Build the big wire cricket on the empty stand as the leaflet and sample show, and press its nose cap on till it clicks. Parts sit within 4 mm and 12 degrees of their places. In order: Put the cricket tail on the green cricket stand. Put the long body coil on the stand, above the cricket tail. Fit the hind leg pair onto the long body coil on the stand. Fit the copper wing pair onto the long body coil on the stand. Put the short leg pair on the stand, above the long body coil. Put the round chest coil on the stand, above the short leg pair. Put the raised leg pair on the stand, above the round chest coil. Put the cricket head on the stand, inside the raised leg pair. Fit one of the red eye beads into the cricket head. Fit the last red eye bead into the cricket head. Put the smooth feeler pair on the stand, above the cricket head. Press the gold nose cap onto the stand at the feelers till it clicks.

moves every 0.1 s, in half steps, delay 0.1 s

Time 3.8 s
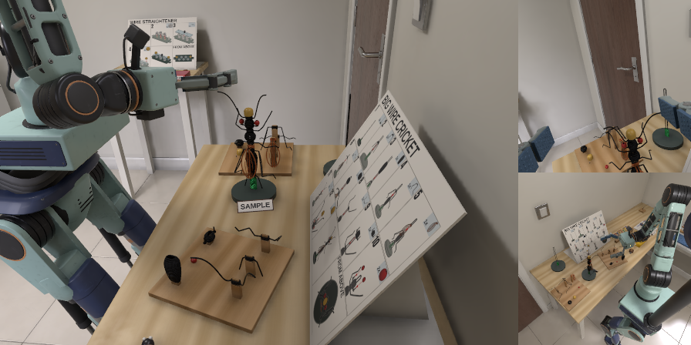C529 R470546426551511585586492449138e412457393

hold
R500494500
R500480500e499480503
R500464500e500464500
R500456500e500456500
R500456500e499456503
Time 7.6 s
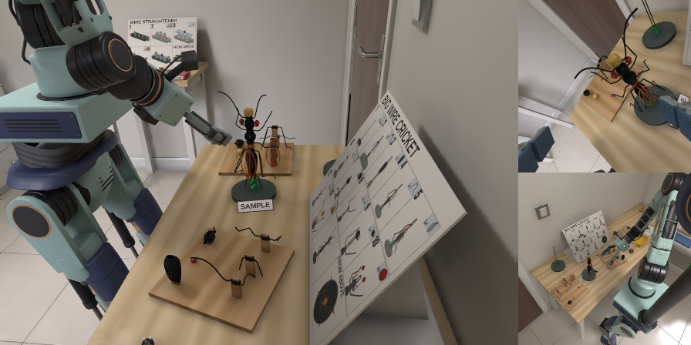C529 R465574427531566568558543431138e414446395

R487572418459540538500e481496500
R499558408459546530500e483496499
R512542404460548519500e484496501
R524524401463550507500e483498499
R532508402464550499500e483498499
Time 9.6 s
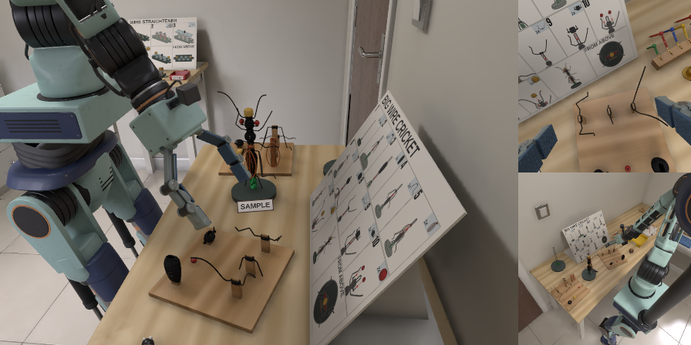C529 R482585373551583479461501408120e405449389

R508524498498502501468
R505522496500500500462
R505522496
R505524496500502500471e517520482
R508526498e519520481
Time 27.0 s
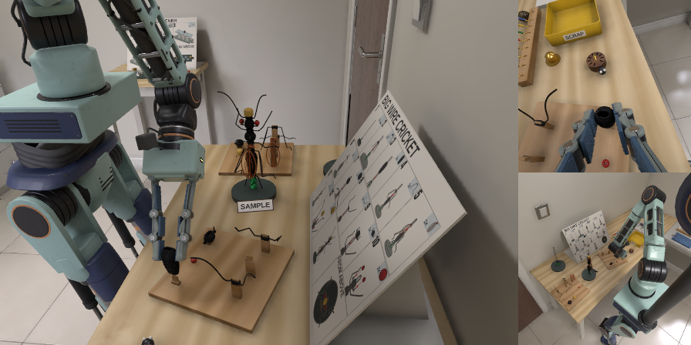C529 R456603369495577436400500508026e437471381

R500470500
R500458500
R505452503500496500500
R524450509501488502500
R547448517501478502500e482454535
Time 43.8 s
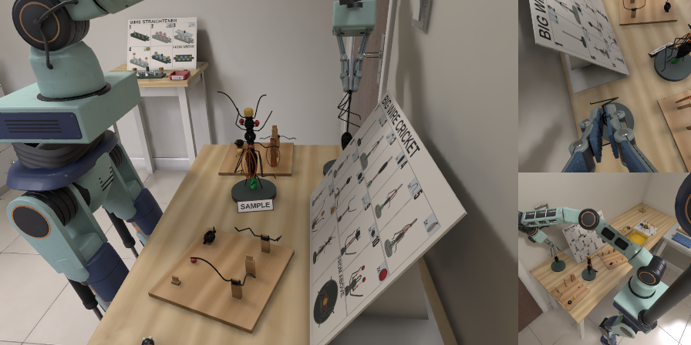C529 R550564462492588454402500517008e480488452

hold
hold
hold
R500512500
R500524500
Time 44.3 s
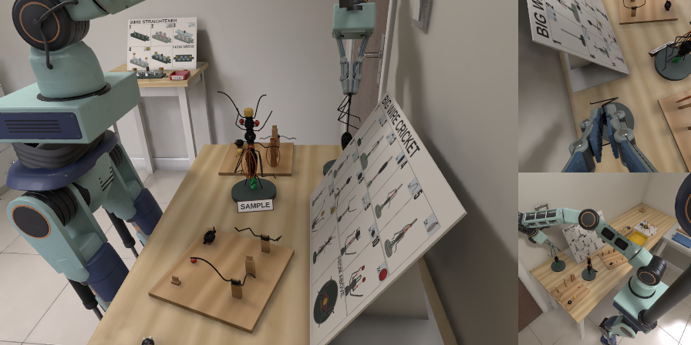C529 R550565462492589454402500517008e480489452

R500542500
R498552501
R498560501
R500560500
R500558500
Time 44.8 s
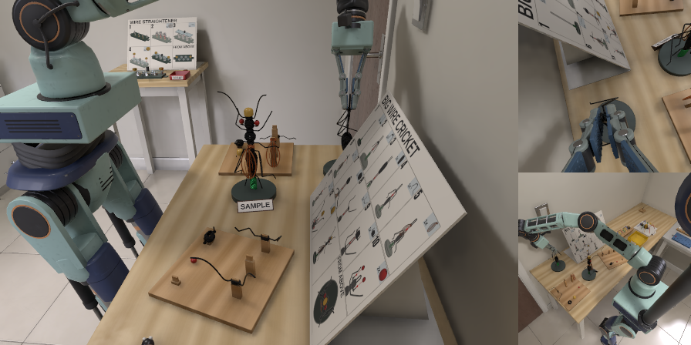C529 R550578462493588454401501517008e482495452

R500550500
R498534501
R498522501502500499511
R500512500
hold
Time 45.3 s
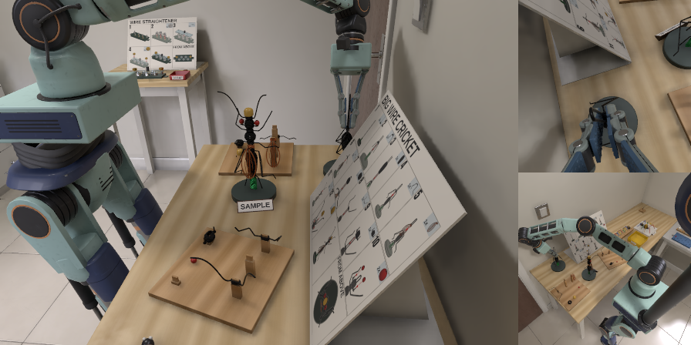C529 R550588462492589454402500517015e483499452

hold
hold
hold
hold
R500486506
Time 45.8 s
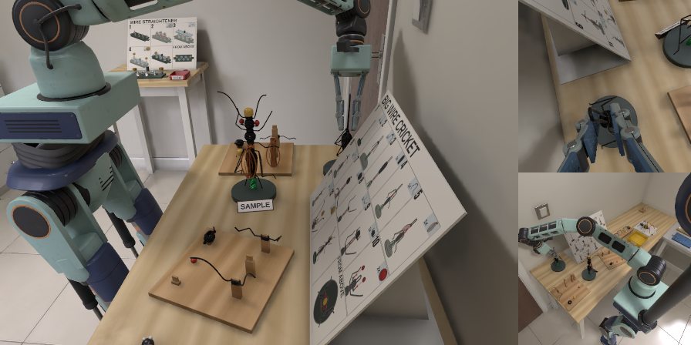C529 R550588462492589455402500517019e483499452

R502472512
R503460518
R502458520
R503464524500488500500
R501478525500474500500e497478497
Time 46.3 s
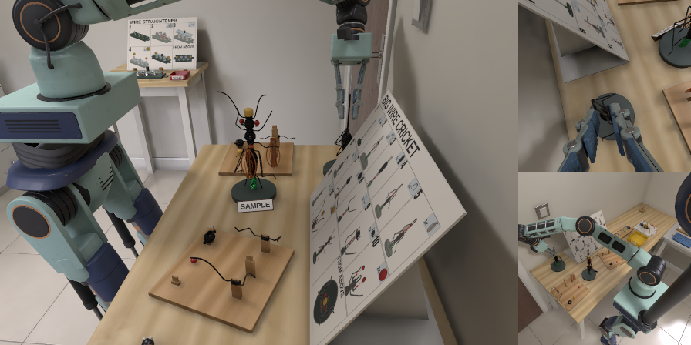C529 R551580466493589455401500517019e482495455

R494492521500466500500
R488500516500464500503
R480502508501462502500
R476502503503462501500
R476502497503462501500
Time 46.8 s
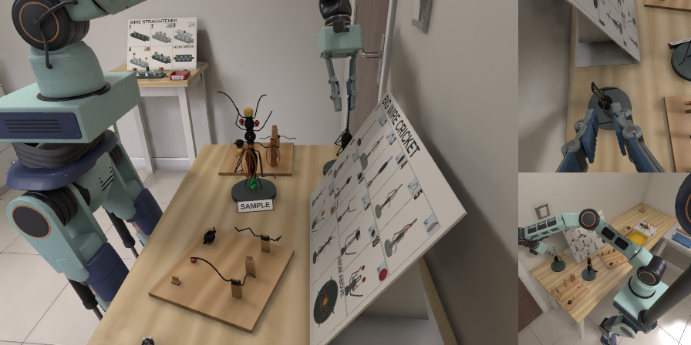C529 R548578471507589455401500484022e479485447

R474502498503464501500
R477502499501464502500
R477502499501464502500
R479502498503464501503
R479502498503464501500
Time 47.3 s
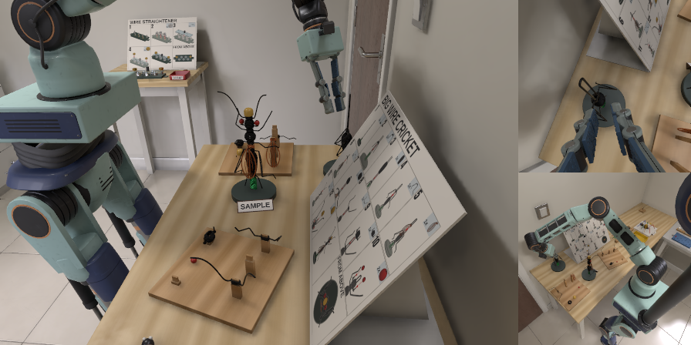C529 R541579470522589461413500451022e474474438

R479502498501462502500
R479502498501462502500e480478464
R480502498501464502500e482482462
R480502498503464501500
R480502498501464502500
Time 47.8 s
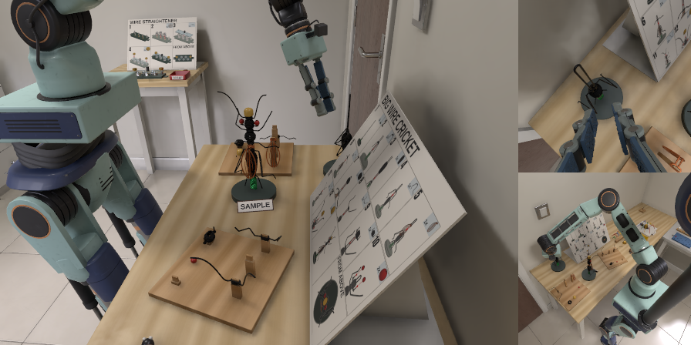C529 R535579470533590472435500424025e468468429

R480502498501464502504
R480502498501462502500
R480502498501462502500
R481502500501462502500
R483502499501466502500
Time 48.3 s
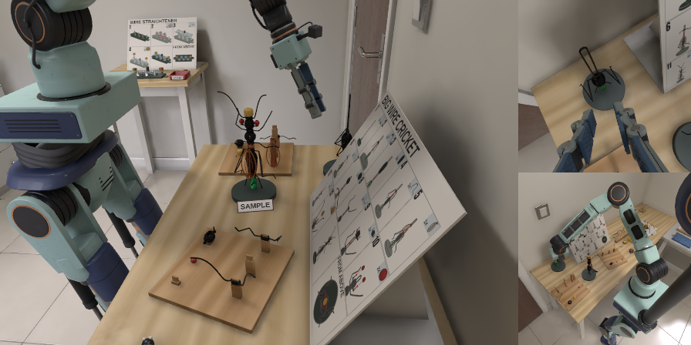C529 R530580470540590485466500406029e462463421

R489500497501480502500
R497500499
hold
hold
R491502499500484500500e492500480
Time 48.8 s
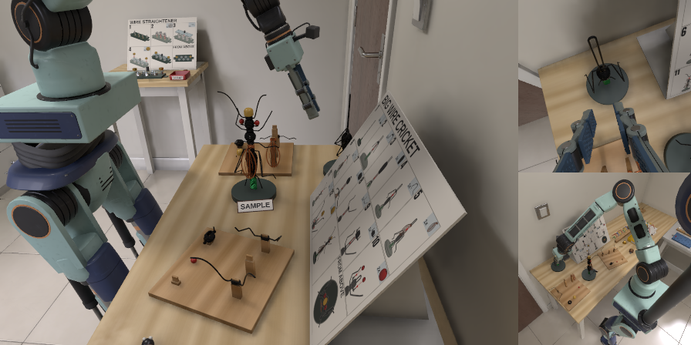C529 R528580469541591491478500402029e460462419

R482502497500468500503
R480502496501462502500
R482502497501462502500
R481502500501464502500
R480502498501464502500
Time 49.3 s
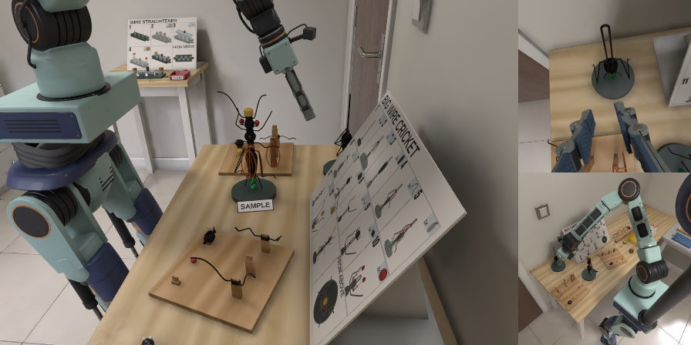C529 R524580469541591503507500400032e455461411

R480502498501462502500
R482502497501462502503
R483502499501462502500e486512460
R483504499501464502500e487516458
R480504498501464502500e488520460
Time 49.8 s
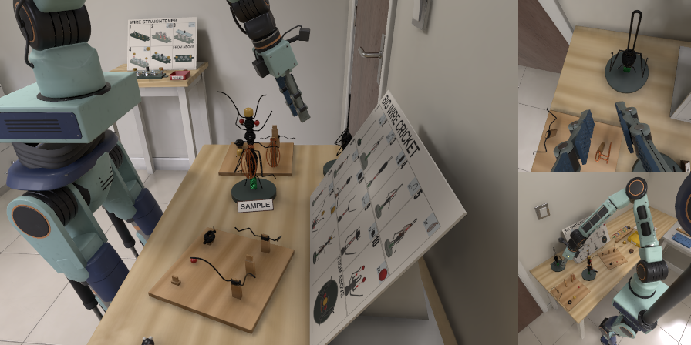C529 R519581468537592517541500409035e451462402

R481502500500462500500e488522460
R481502500500462500500e489528457
R480504498499462503503e491534457
R480504498499464503500e493538456
R479504500500464500500
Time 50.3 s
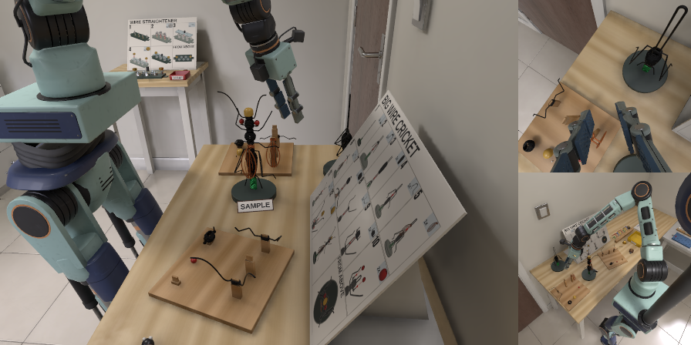C529 R514581468528592528570500429038e448470390

R479502500500462500500
R479502498499462503500
R479504498499462503500
R477506501500462500503
R477506501500464500500
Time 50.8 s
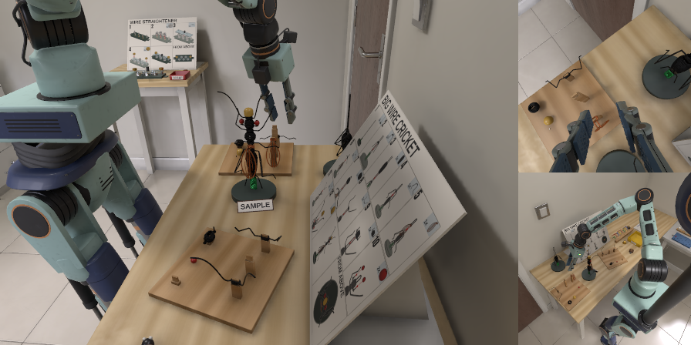C529 R508582468516592535590500457038e446481381

R477510501498464501500
R482518503498462501500
R485524507499466503500
R492526507501478502500
R495522506500490500500
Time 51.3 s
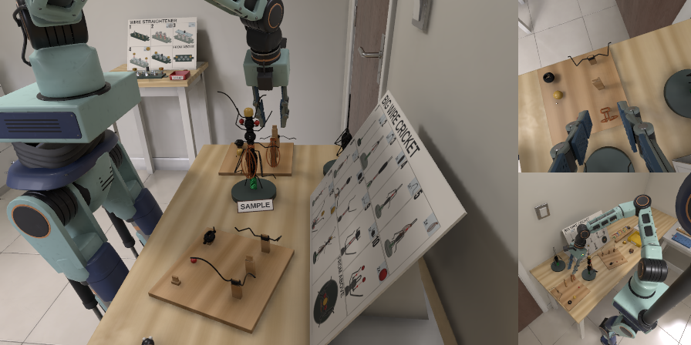C529 R503586469504593538599500488041e449490379

R499512503
R500504500
hold
hold
R501508502500502500500
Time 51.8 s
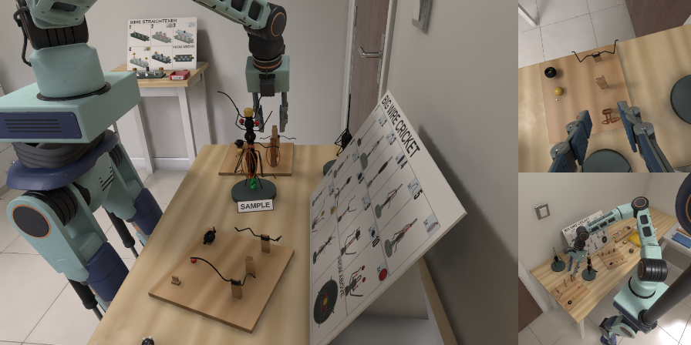C529 R503588469504593538600500490041e450491379

R504518505
R505526509500502500500
R505528509
R502524506
R499516504
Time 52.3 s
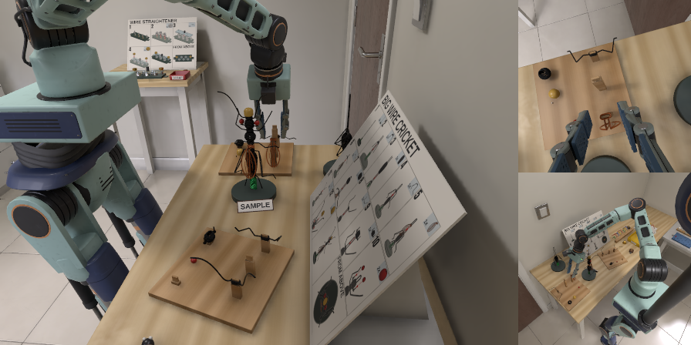C529 R504595471504593538599500489041e453494380

R501508502
hold
R500500500500502500500
R500500500500502500460
hold
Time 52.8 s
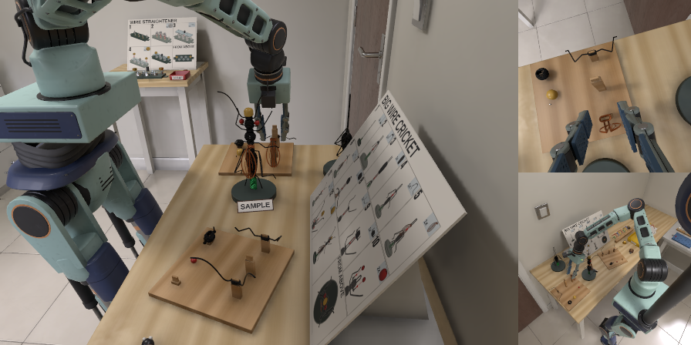C529 R504596471504593538599500488041e454494381

hold
hold
hold
hold
R500498500
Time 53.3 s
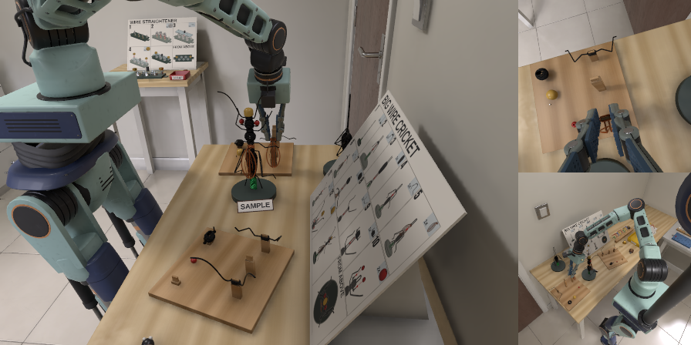C529 R504596471504593538599500488017e453494381

R500494500
R500490500
R500486500
R500484500
R500484500e495498497
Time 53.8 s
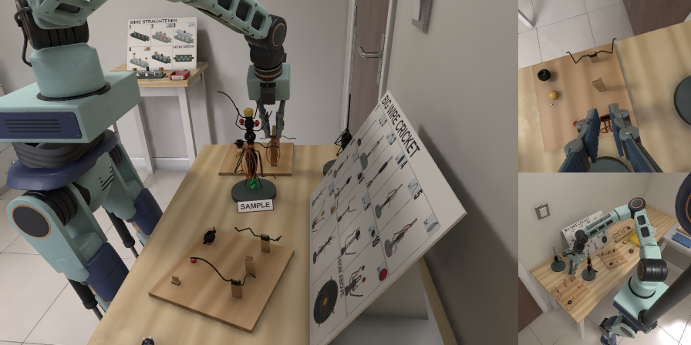C529 R504593471504593537599500488017e453492381

R501486502e497500499
hold
hold
hold
R503486497500504500500
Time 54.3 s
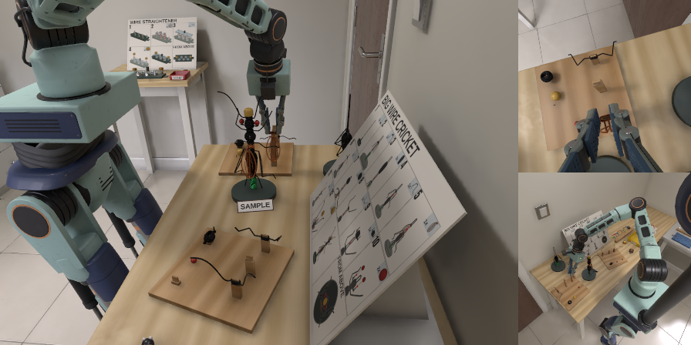C529 R504591471504593538599500488017e452492380

R507472496500512500500
R517466493500522500500
R525466492500532500500
R529470491500538500500
R527472492499538498500
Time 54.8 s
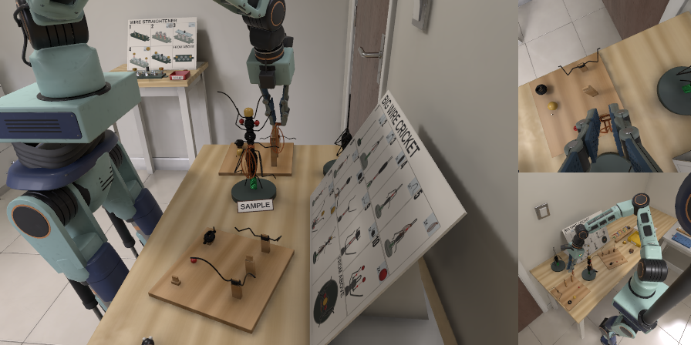C529 R509583469513593535594500465017e449483382

R524474490499538498500
R522476491500538500500
R523476493500538500500e493460523
R523476493500538500500
R521476493500538500500
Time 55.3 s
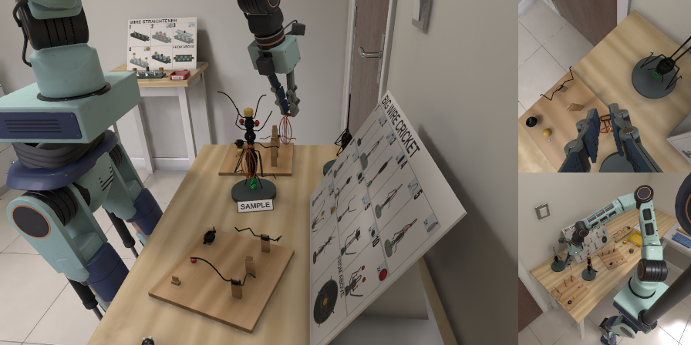C529 R515576467524593529576500435017e447471388

R521478493499538498500
R521478493499538498500
R521478493500538500500
R523476493498538501500
R522476491498538501500
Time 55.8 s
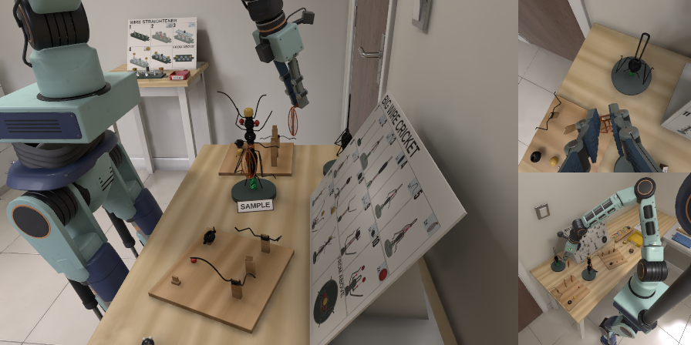C529 R521570465533593518548500412017e445460399

R523476493500538500500
R523476493500538500500
R523476493499538498500
R525476492499538498500
R525476492500538500500
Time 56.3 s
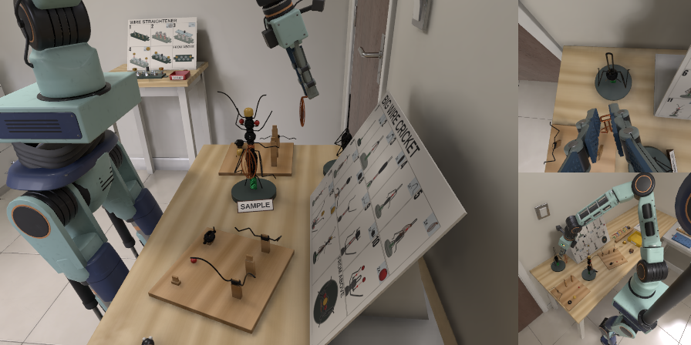C529 R527564463537593505514500401017e445452410

R531476490500538500500
R537480493499536498500
R540488494499534498500
R536496495498522501500
R528500496
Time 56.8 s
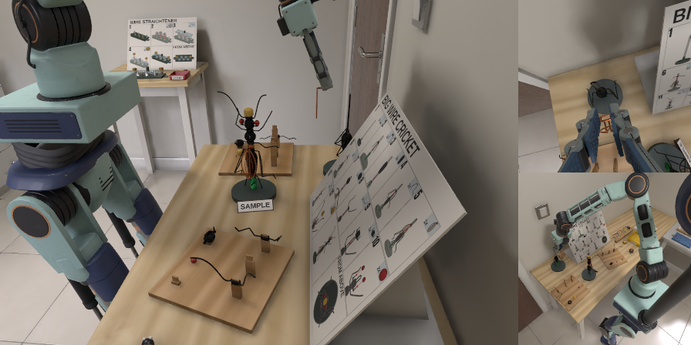C529 R536560461537593494484500401017e451453417

R513502496
hold
hold
hold
R509500501
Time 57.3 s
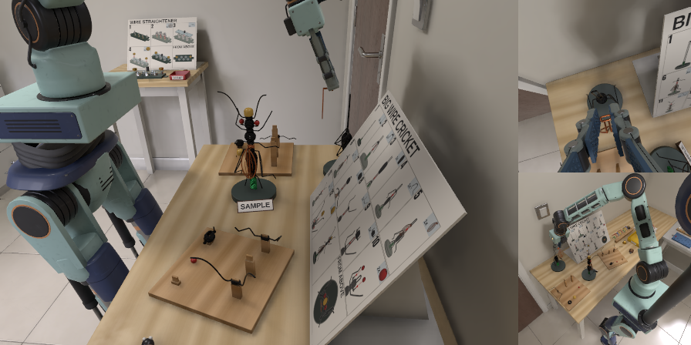C529 R538560461537593493484499401017e452454418

R519502500
R530502501503500501500
R536502501
R534504502e526526496
R532504503
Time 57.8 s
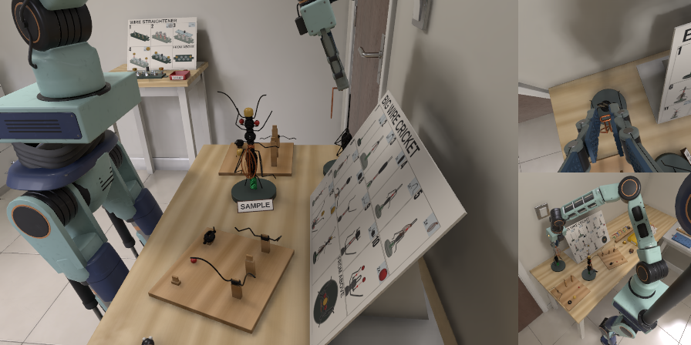C529 R546561461536593494484500401017e457459417

R525502501
R515500502500498500500
R506502500
R502506499
R502508499
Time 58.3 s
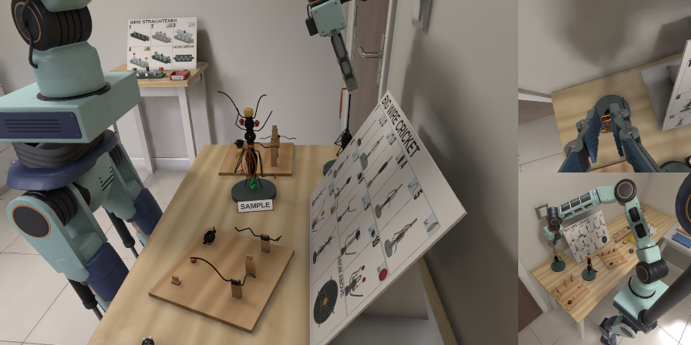C529 R549562461536593495484500401017e460462417

R500512500
R500514500
R500512500
R500506500
hold
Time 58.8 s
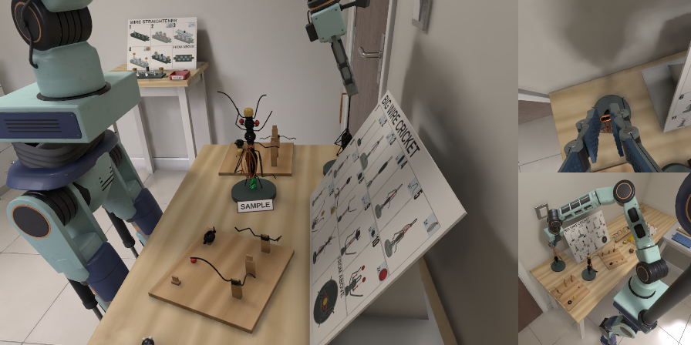C529 R550564461536593495484500401017e461463417

hold
R500512500
R500524500
R500538500
R500548500
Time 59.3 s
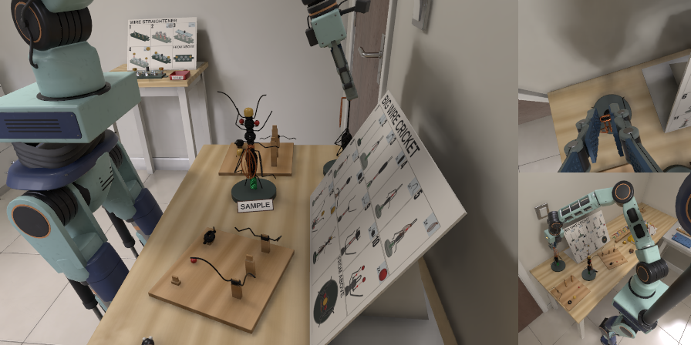C529 R549569462536593495484500401017e462465417

R500556500
R500556500
R500550500
R500540500
R500528500
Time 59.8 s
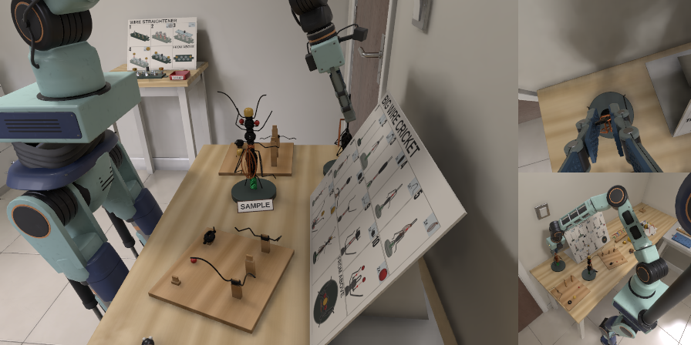C529 R549583462536593495484500401017e467470419

R500518500500500500511
R500510500
hold
hold
hold
hold
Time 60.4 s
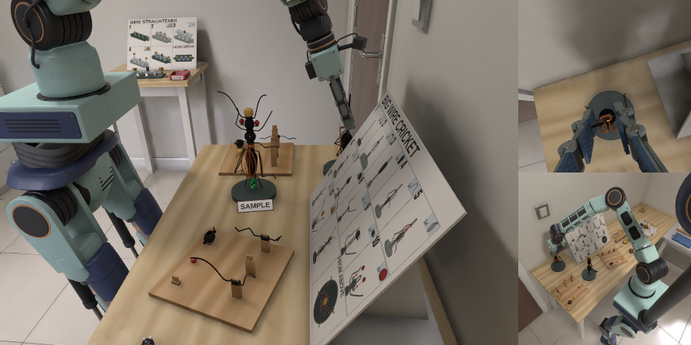C529 R549585462536593495484500401028e468471419

hold
hold
hold
hold
hold
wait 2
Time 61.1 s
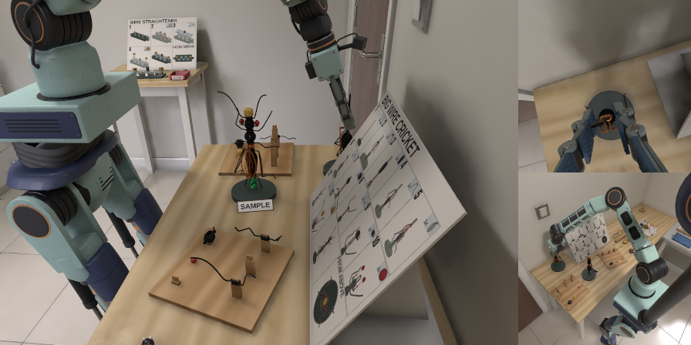C529 R549585462536593495484500401028e468471419

hold
hold
hold
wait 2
R496486501
R490472501
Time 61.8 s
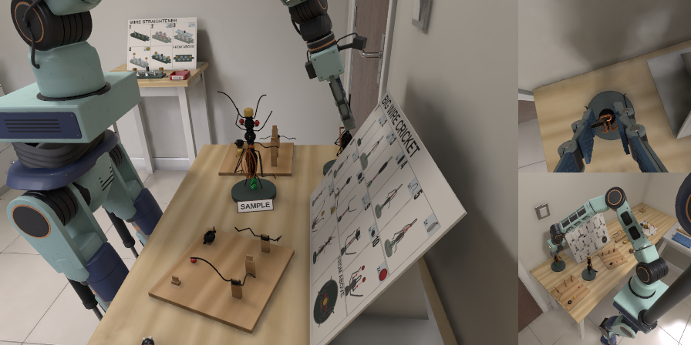C529 R549585462536593495484500401028e467471419

R486458502
R483456505
R470466511
R455482522499500498500e478472505
R447504546e488478523
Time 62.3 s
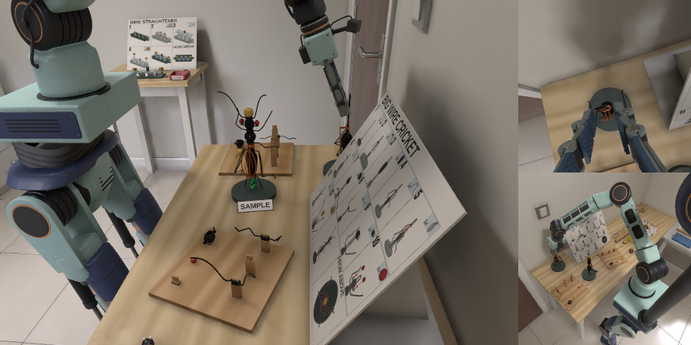C529 R543575463536593494484500401028e461463419

R444524563499498496500e500484542
R442536570499498496500e507490550
R438538570498498494503e510494551
R435538568500498494500
R438538570500498494500
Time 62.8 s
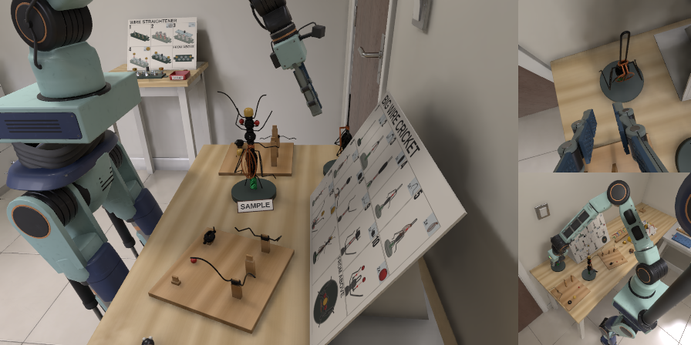C529 R527583480541591494486500401031e463460432

R435538568499498496500
R433536567499498496500
R431530561501498496500
R433526554501498496500
R448532541499498496500e521528540
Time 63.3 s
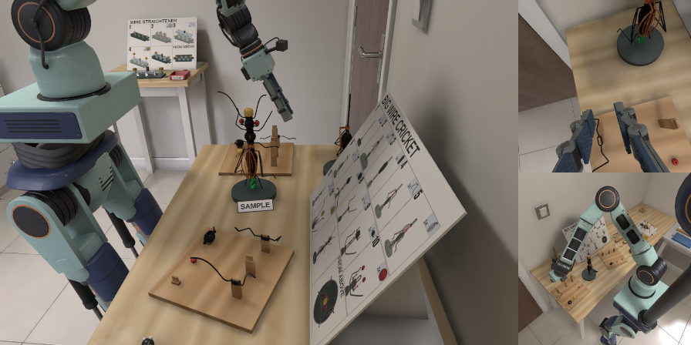C529 R510592498545589495488500401031e467463447

R469540528
R488536514
R499524504
R502512499
hold
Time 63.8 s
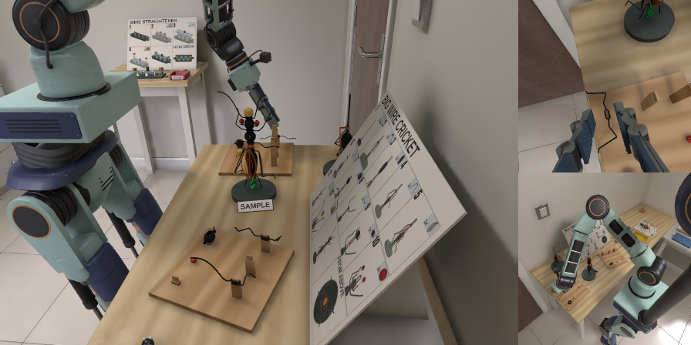C529 R504600503547588494488500401031e471470452

hold
hold
R502510499
R506520498
R508528498
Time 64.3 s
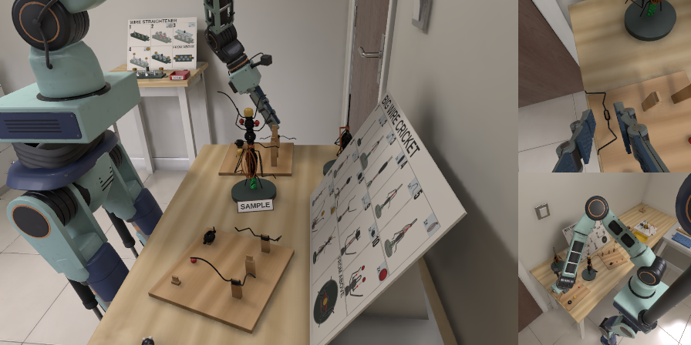C529 R505602503547588494488500401031e472472452

R508530498
R508524500
R506516500
R502508499
hold
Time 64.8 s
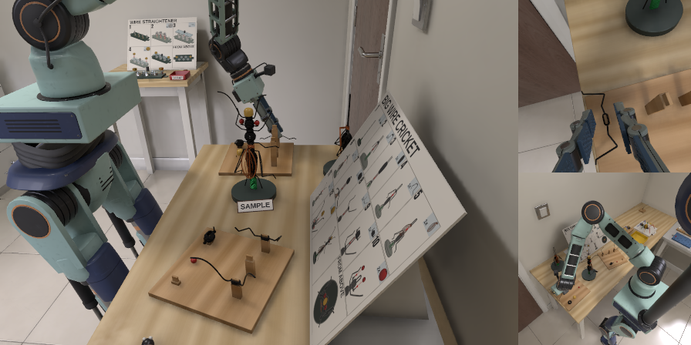C529 R506608502547588494488500401031e475476453

hold
R500500500500500500469
hold
hold
hold
hold
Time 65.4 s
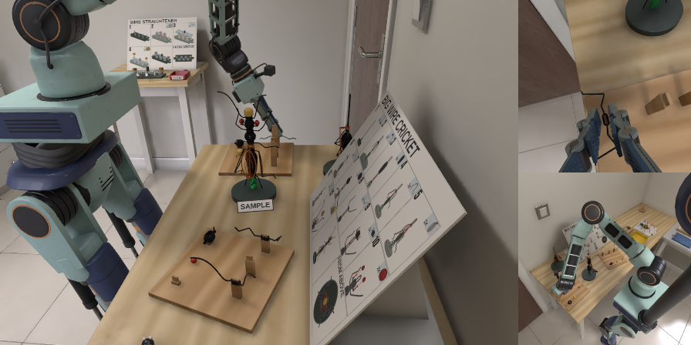C529 R506608502547588494488500401008e475476453

hold
hold
R500494500
R500490500
R500486500
R500484500
